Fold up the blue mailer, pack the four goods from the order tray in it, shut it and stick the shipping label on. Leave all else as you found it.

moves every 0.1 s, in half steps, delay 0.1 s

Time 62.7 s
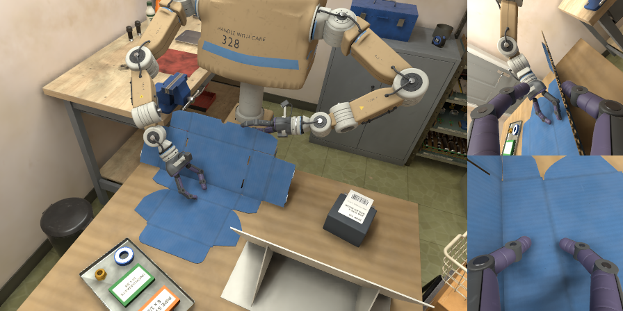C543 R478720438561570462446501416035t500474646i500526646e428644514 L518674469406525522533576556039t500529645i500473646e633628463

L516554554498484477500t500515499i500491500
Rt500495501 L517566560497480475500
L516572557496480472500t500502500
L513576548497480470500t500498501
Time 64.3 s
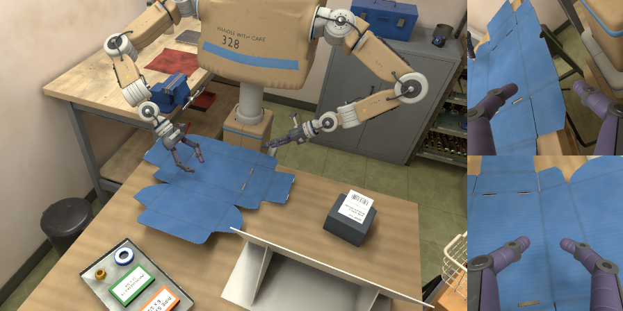C543 R475706457566564462451499413038t500473646i500527647e406641531 L542711489419558510549556567070t500544646i500457647e642634475

R481510603493488481500 L519472416530488505500
R482524602491490480500 L503480401532482501500
R483532595491492480500e483512569 L493486397532480498500
R488540577493494484500 L491488398532478498500
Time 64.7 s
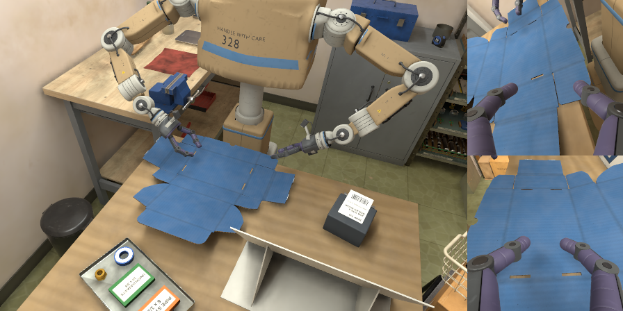C543 R472708478576553463457500410037t500473646i500526647e398643549 L548705472416553515541542581070t500544646i500457647e644626474

R491546556495496490500 L489488397532478498500e467502466
R494548532 L485490399532476498500e460504461
R499544513 L477496404530476497500
R500534504 L463502411529474499500
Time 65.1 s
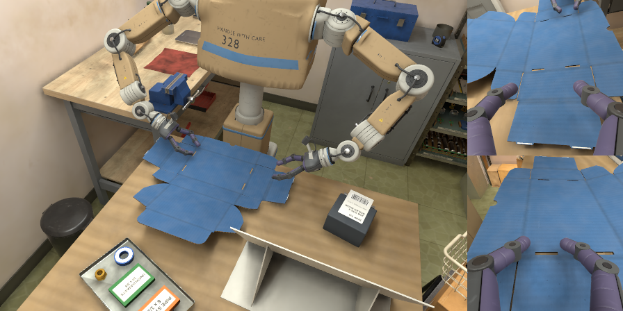C543 R470719490581546464460500409037t500473646i500526646e398647557 L545703447415550513525517595070t500544646i500457647e638627467

R501522503500500500500 L450508417529472499500
R499514502 L444514420530470497500
R499516502 L441516424528470496500
Rt500501500 L440518423526470495500
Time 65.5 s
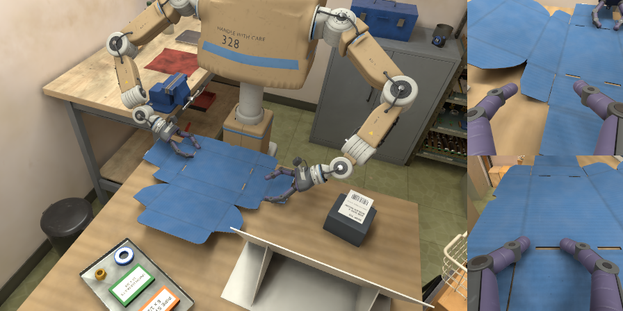C543 R470721490582544464460500408037t500473646i500526646e400649555 L536705431413549509509497600070t500544646i500457647e626633460

L444522430524474496500
Rt500503500i500497500 L454532448518480497500
Rt500506499i500492499 L467540466511488497500
Rt500510498i500487497 L480534483
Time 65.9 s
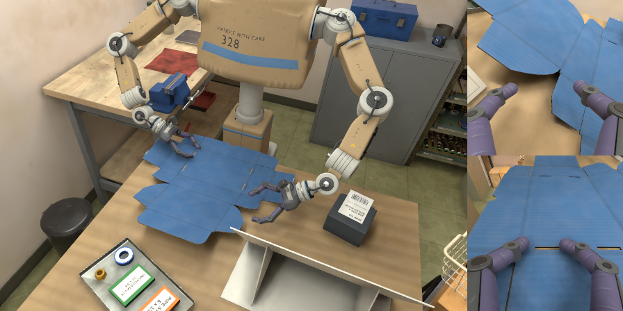C543 R470721490583544464460501408037t500472646i500526646e400649555 L523711415413550503490478597070t500544646i500457647e609640456

L490524494498496499500
Ri500489497 L497512501
Rt500506499i500498500
Rt500498501i500511503
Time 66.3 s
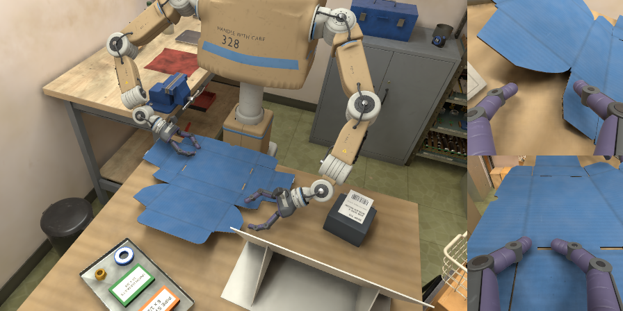C543 R470721491583544465460502408023t500475645i500514643e400649555 L521716413413550501488478597070t500544646i500457647e601644456

hold
Rt500498501i500511502
Ri500510502
Rt500499501i500510502 L502498501
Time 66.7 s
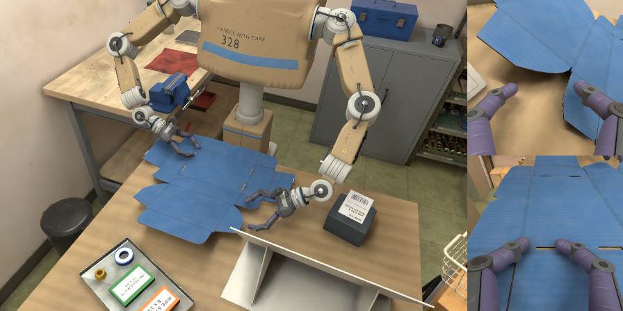C543 R470721490583544465460501408031t500473646i500520645e400649555 L521716413413550501488478597070t500544646i500457647e602644456

Ri500510503 L503498499
Ri500511503
hold
Ri500511503
Ri500512503
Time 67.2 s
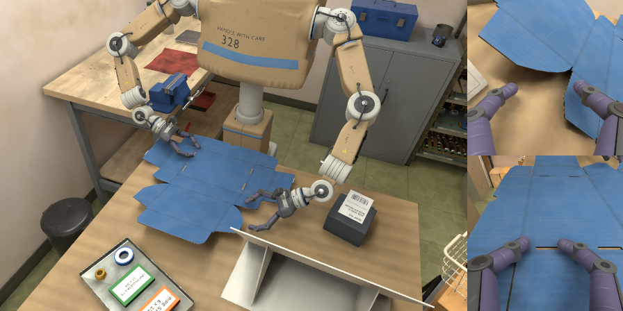C543 R470721490583544465460501408033t500473646i500523646e400649555 L521716413413550501488478597070t500544646i500457647e601644456

L492498505500502500500
Ri500512502 L477498511501504503500
Ri500513502 L461494518500506504500
L451488522500508504500
Rt500500501 L457472527501514506500
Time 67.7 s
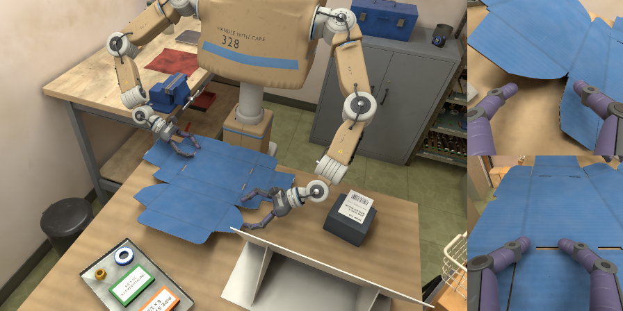C543 R470721490583544465460501408035t500473646i500524646e400649555 L517716415413549503491477597070t500544646i500457647e598645456

Ri500513502 L477452530500518507500
L490440539500522507500
Ri500511503 L499438544499526506500
Rt500499501 L504446554496528507500
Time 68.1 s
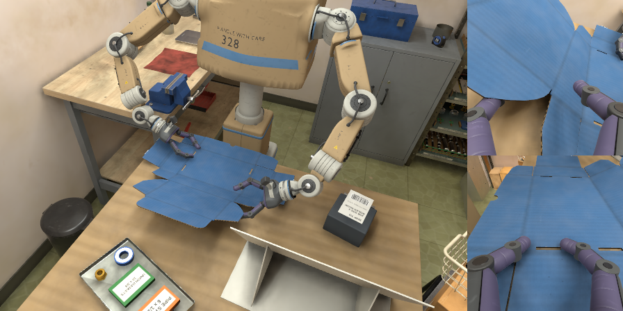C543 R470721490583544465460501408037t500474646i500527646e400649555 L510709420412545512501477597071t500544646i500456646e598641454

L506456563493530507500i500502500
L512468568490530508500
Ri500509502 L520482571489526507500i500504500
L523494573488524509500i500506500
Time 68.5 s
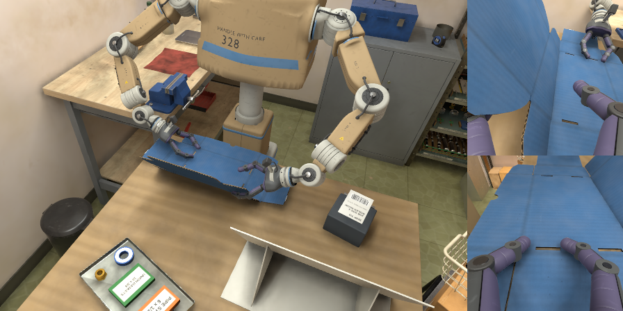C543 R470721490583544464460500408038t500473647i500527647e400649555 L512698433414542529524483596074t500544646i500453646e605636453

L524510571489520510500i500508501e526498507
Ri500508502 L523524569489514510500i500509501
Rt500499500 L522534563489510510500i500509501
L520544555486508510500i500509500
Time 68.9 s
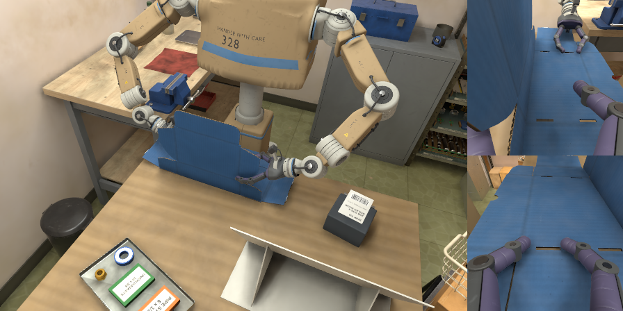C543 R470721490583544464460500408038t500474647i500528647e400649555 L517700448416539537537494593073t500544646i500454647e612636455

L518554547486506510500i500508500
Ri500507501 L514548535490504508500
L509534520494500506500
L504522509495498504500
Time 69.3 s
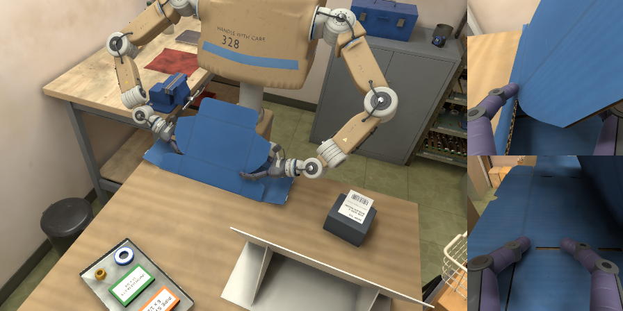C543 R470721490582544464460500408038t500473646i500527647e400649555 L520709458414536537542506591067t500544646i500460647e615642459

Ri500506501 L503518507i500502500
L503516507500500500500
L503514507500500500500i500501500
L504514505
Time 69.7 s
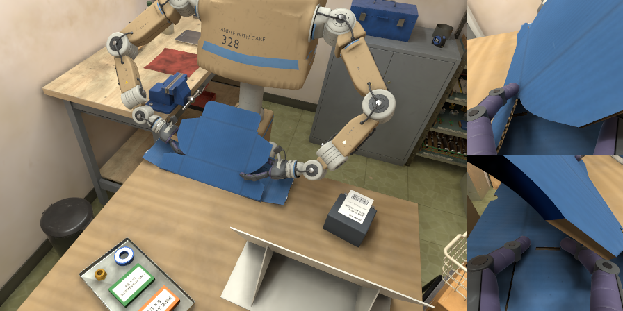C543 R470721490583544464460500408038t500473646i500527647e400650555 L521712459413534536541511591068t500544646i500459646e615644460

Rt500500501i500505501 Li500502500
Rt500501500
Rt500501500
Ri500504501
L500504496506498494500t500488500i500502500
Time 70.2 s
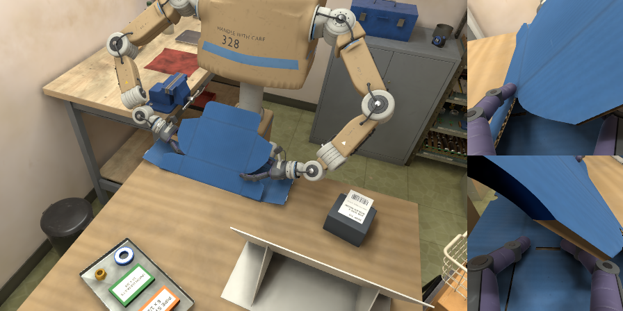C543 R470721490583544464460500408038t500473646i500527647e400650555 L521713460413533535541512590071t500544646i500456646e615645461

L495494485509496494500i500501500
Ri500503501 L486484465510494492500t500489500
L475478442510494492500t500499500i500512500
L477484427506494494500t500491497i500527496
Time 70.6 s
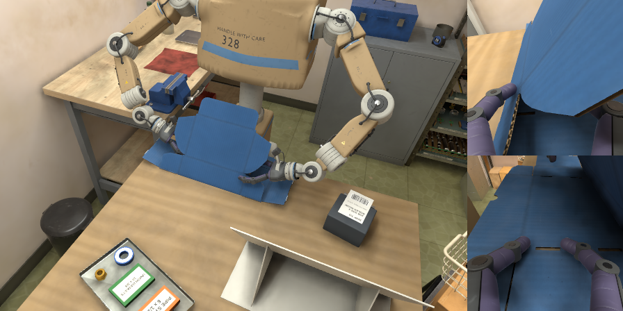C543 R470721490583544464460500408038t500473646i500527647e400650555 L519711456413535535539507592060t500533646i500456646e613644460

L486496423502496497500t500481494i500540490
Ri500503501 L513502430498498496500t500479493i500536488
L545496436496496495500t500506502i500493503
R500510504i500502501 L570488444493496496500i500478508
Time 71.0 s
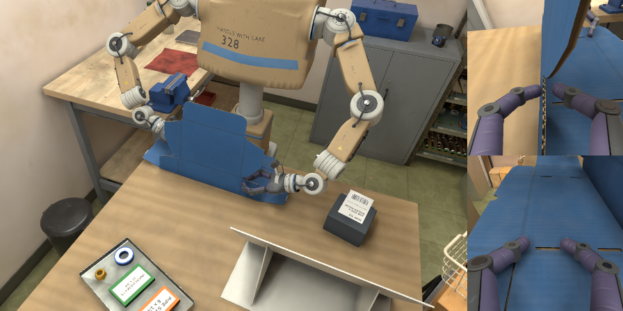C543 R470721490583544464460500408038t500473646i500527647e400650555 L517710440413537533537504593010t500516641i500489640e604643456

R501498503 L582482452492496495500t500515505i500474508
R507482493 L579478471487498494500i500490502
R517464473503500507500 L572472505484498495500
R531462453504500509500i500499500 L562470543480500495500i500502499e591446521
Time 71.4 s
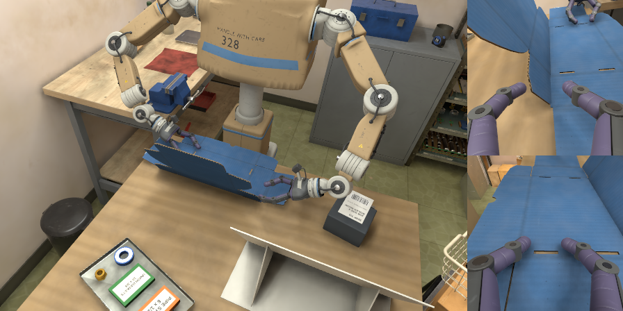C543 R471719488581546464460500408038t500474646i500528647e399649556 L535707430414543528535510593045t500530646i500468647e612637455

R546472434504502512500t500499500i500498499 L555466571476502497500e595442533
R552482419506500513500 L551464588473502498500i500501500
R551492421506498513500i500498499 L549464592473502498500
R548502431503496511500 L541472594474504496500
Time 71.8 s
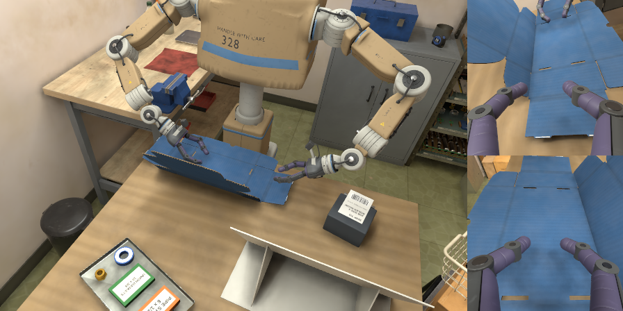C543 R479715476578553466460500408037t500473646i500527647e403648544 L546701442415549520535524591044t500530646i500470646e634626463

R542514444501492506500 L526482598474506496500
R531524461501490503500 L506498600474508496500
R520528475501492503500 L488512603473508495500
R510524487499496502500 L478520604474510493500
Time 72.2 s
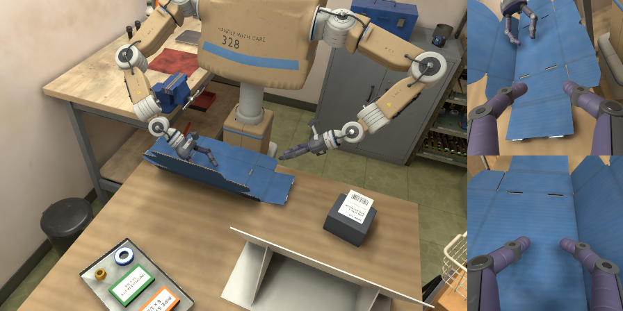C543 R489718462577557472466500406037t500473646i500526646e414649529 L551698465418556511539542582044t500530646i500470647e647620475

R502520497 L472522605474510493500
R499514502 L464526596475508494500e478540486
R498514503t500501500 L453532579480504495500e459560475
L438538565484502495500
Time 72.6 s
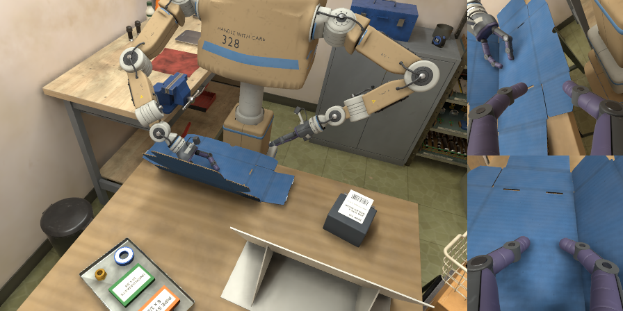C543 R490721461578556473467500406037t500473646i500526646e419650525 L545704485421561505546554570044t500530646i500470647e646626476

L427542553489500495500
L424544542492498495500
Ri500501501 L432544533494494494500
Rt500502501 L442542521496492495500
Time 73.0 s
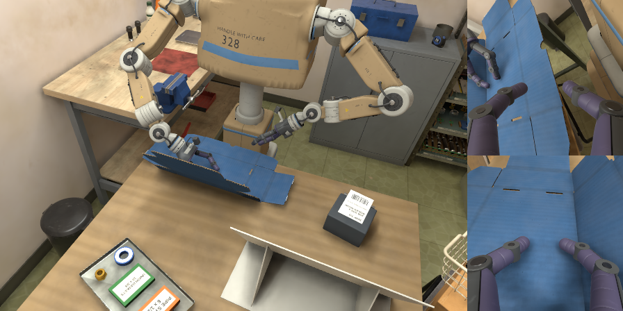C543 R490721461578556473467500405037t500472646i500525646e419650525 L532712495423564500548558566044t500530646i500470647e632644471

L456536506499492494500
L467524489499494494500e455520489
Rt500502500i500501501 L474512474
L480502468
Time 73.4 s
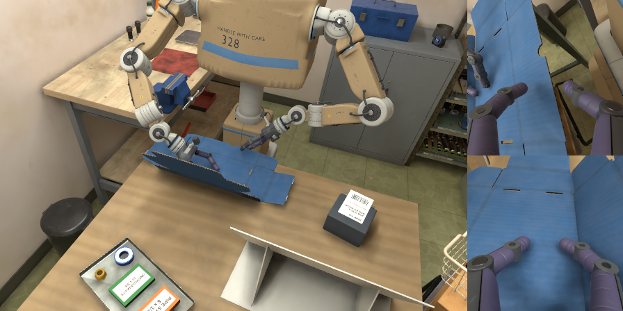C543 R490721461579556473467500405037t500473646i500526646e419650525 L521721496426567495547557567044t500530646i500470647e620655471

Rt500503500 L486500477
Ri500502501 L492498486
hold
hold
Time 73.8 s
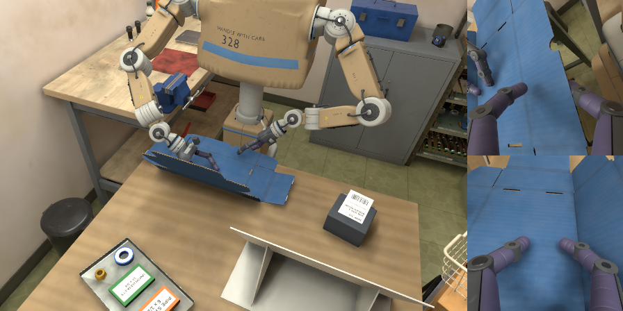C543 R490721461578556473467500405036t500473646i500526647e419650525 L518721491426567495547557567046t500533646i500470647e617653468

Ri500502501 Lt500497500
hold
Rt500503500 L496488495505500503500t500496500
L494474491519500507500
L492462483531500510500t500495499
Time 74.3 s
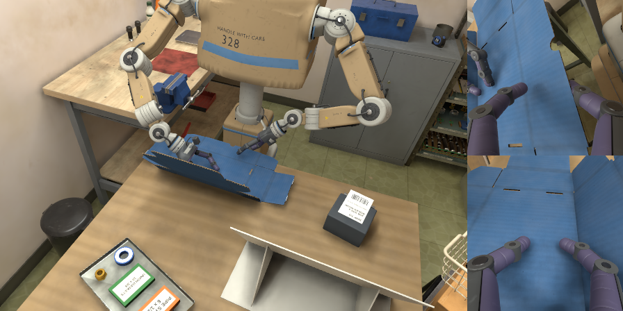C543 R490721461579556473467500405036t500473646i500526647e419650525 L518721491426567496547556568047t500533646i500470647e617653467

L490458478541498509500t500494499
L490460470547494503500t500493499
L490466463550490498500t500492499e491456469
L486470454551488494500t500492499e484460469
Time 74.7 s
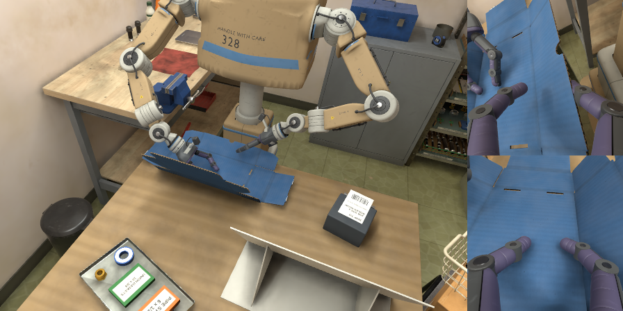C543 R489721461578556473467500406036t500474646i500527647e419650525 L517714487422562513543537582047t500534646i500470647e618644462

L480474445549490490500t500492499e474464470
L475480438539492491500t500492499e466472472
Rt500501499 L474490432523496493500t500492499
L475500435509498496500t500492498
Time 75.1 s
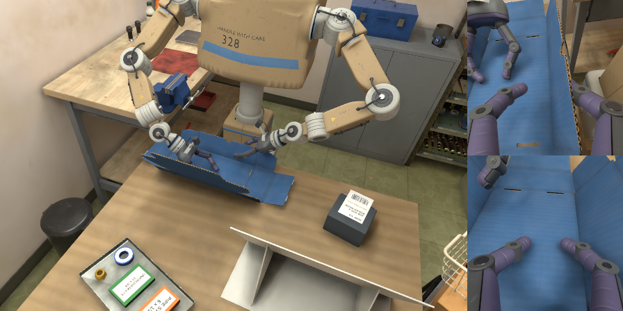C543 R489721461578556473467500406036t500474646i500527647e419650525 L513709478424559528538505592046t500532646i500470647e614637456

Ri500500501 L478510444t500492498
Rt500501500i500500501 L485512460500500500500
L492506479
L497502489
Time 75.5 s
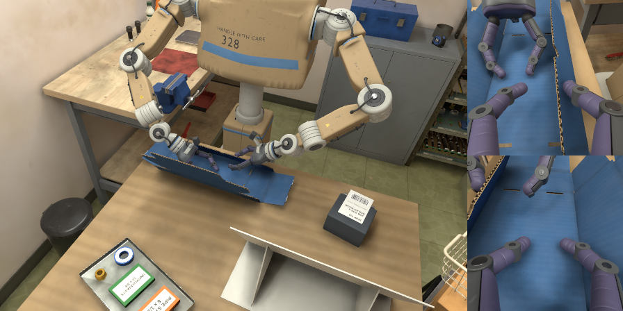C543 R489721460578556472467500406037t500474646i500526647e419650525 L509710467425559531538500593044t500530646i500470647e607637454

L498502492
L500496500
L506488513
L513484529
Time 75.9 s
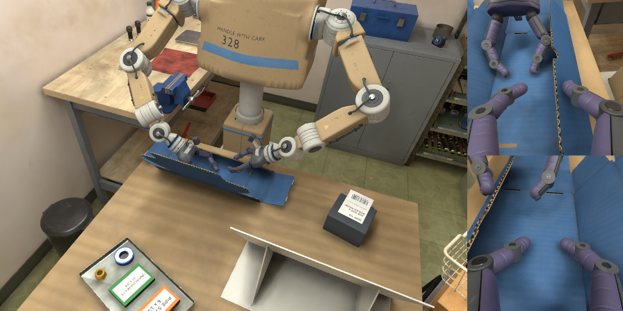C543 R489721460578556472467500406036t500474646i500526647e419650525 L508711465425559531538499593043t500530646i500470647e606637454

L521482546t500496499
L524488552
L522498549t500499500e521500508
Rt500501501 L514502535t500501501
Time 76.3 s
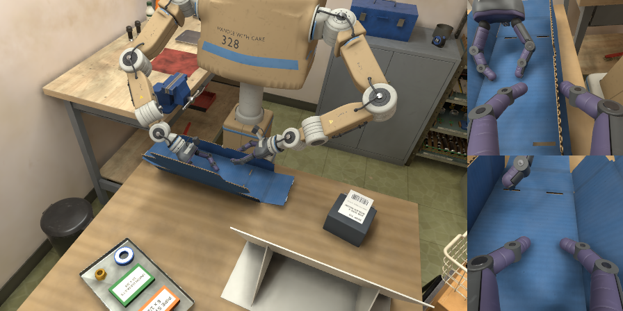C543 R489721460578556472467500406036t500474646i500526647e419650525 L512708474425559530537500593039t500526645i500470647e612637455

L506500518t500502501
Lt500502501
Ri500499500 Lt500502500
Lt500502500
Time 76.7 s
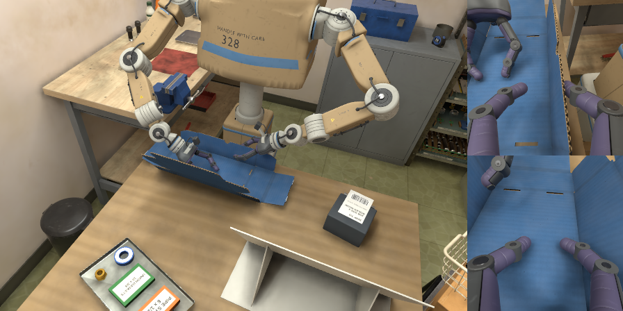C543 R489721460578556473467500406036t500474646i500527647e419650525 L514709478425559530537500593041t500528646i500470647e614637456

Lt500502500
L502498504t500499500i500505500
L508506514t500499500
L519512519499500497500t500499500i500505500
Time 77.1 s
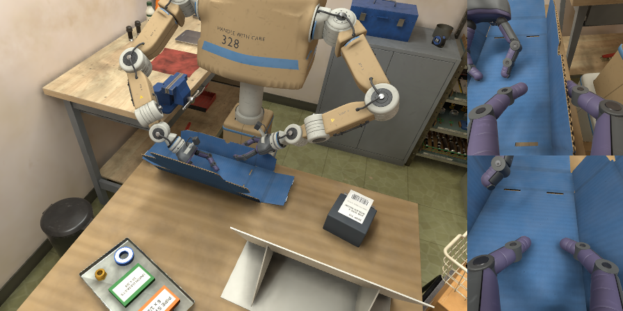C543 R489721460578556473467500406036t500474646i500527647e419650525 L514709478425559530538500593043t500530646i500471647e614637456

L542516512497500493500t500501500i500505500
Rt500499500 L560516497496500491500t500501500i500505500
L571514488496500491500t500498500i500502500
L574514480496500488500t500489498i500513496
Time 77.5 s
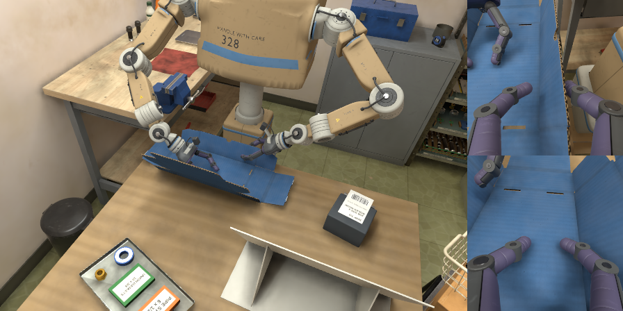C543 R489721460578556473467500406036t500474646i500527647e419650525 L522712480427562529537500593036t500530646i500477647e619637458

Ri500499500 L571516476493500484500t500495500i500502500
L568516474494500482500t500496500e524472503
L554514477495500485500t500498500i500502500e514476500
L536510484496500488500t500488496i500517493
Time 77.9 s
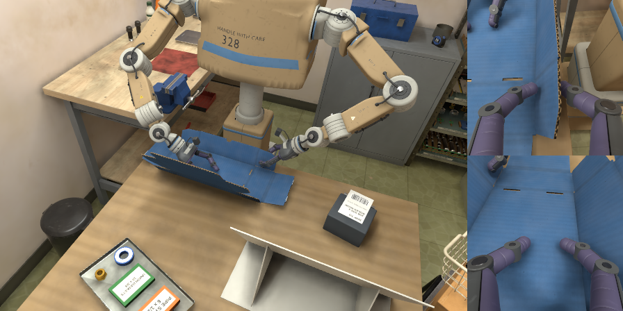C543 R489721460578556473467500406037t500474646i500526647e419650525 L538716475434570526537500593024t500523646i500482646e627631461

L516504493t500499500i500501500
Ri500498500 L506500499t500501501i500494502
Li500488504
Rt500500501 Li500493502
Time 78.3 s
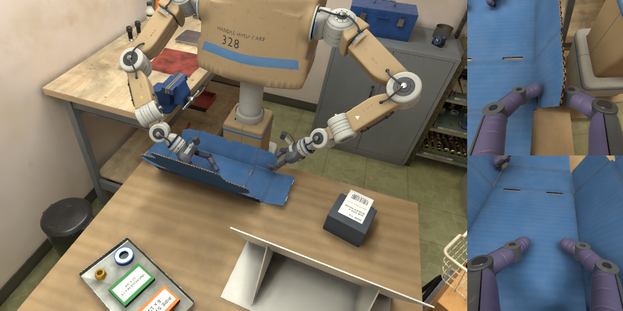C543 R489721460578556473467500406037t500473646i500526646e419650525 L542718472438574525537500593012t500518644i500489644e628629461

hold
hold
hold
L496498502
hold
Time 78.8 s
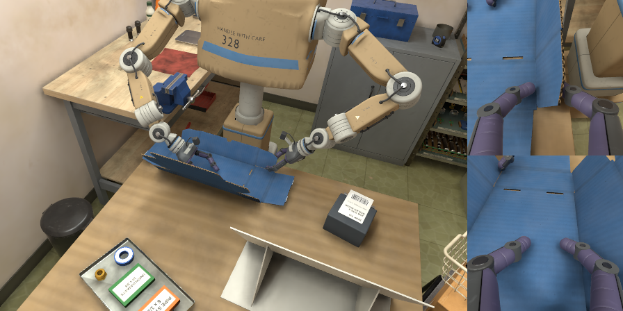C543 R489721460578556473467500406036t500474646i500526647e419650525 L542718472438574525537500593024t500521646i500480647e628629461

hold
L494488482
Rt500499501 L484478464
L469472455500502500500
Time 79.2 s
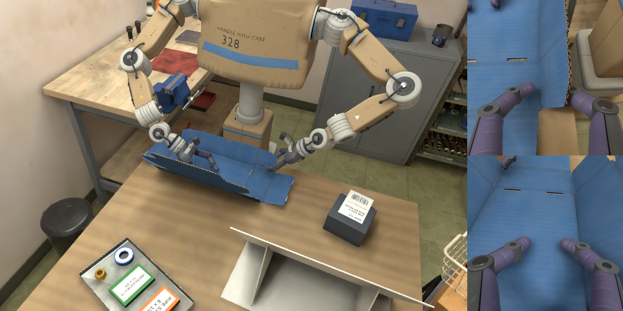C543 R489721460578556473467500406036t500474646i500527647e419650525 L542717471438574525537500593024t500521646i500480647e628629460

L455470455500504500500
L438476466498512499500t500499500
Ri500497500 L427484481498520499500
L420494500500528500500t500498500e400502464
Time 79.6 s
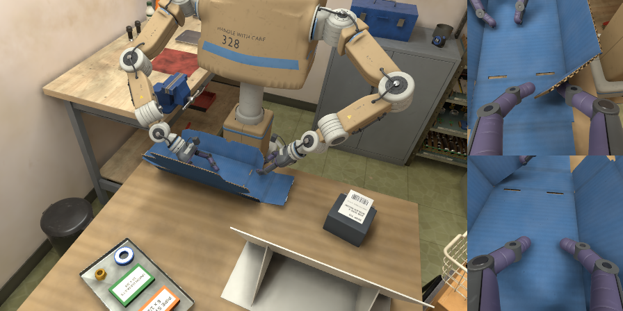C543 R489721460578556473467500406036t500474646i500526647e419650525 L531712461440574529543500590026t500522646i500480647e620627455

L422504520500534500500i500501500e391506470
L436514538498534499500t500498500e403508482
L452516548499532502500
Rt500499500 L472512537499522502500
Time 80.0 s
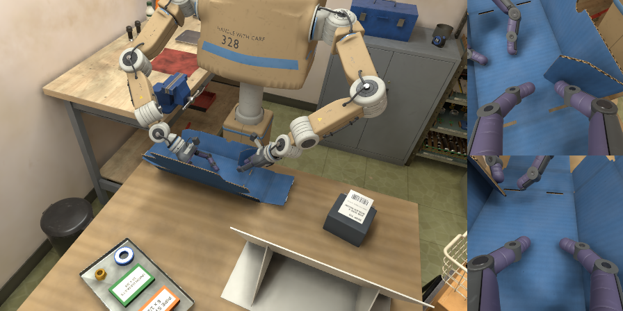C543 R489721460578556473467500406036t500473646i500526647e419650525 L516714466449574543564500577023t500520646i500480647e599628449

L489506521500510500500
L498502511
L501500506t500501500
Ri500498500 L504498500
